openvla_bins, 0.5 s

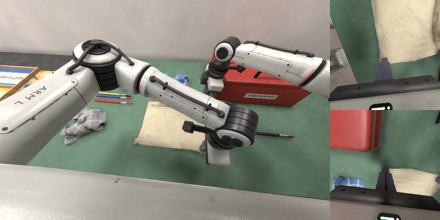R 183 -39 573, -5 58 81, -11 80 -59, 2. L 150 149 451, 5 46 89, 11 -89 45, 0. Base. Head 6 54. Camera 1268, 0 -58 -81

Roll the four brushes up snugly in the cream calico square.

128 127 128 130 129 129 24 126 123 123 127 127 127 0 128 128 128 128 128
